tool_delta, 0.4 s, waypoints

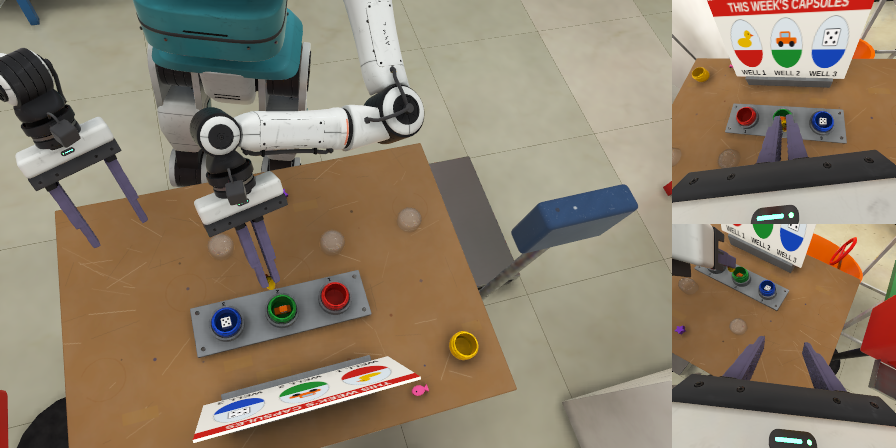R -288 785 341, 31 84 -45, -82 0 -58, 71. L -40 815 273, 30 77 -57, -89 0 -47, 10. Base. Camera 925, 8 91 41, 100 -9 0

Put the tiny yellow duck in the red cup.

R500500500 L514468513531494460498 B500500500
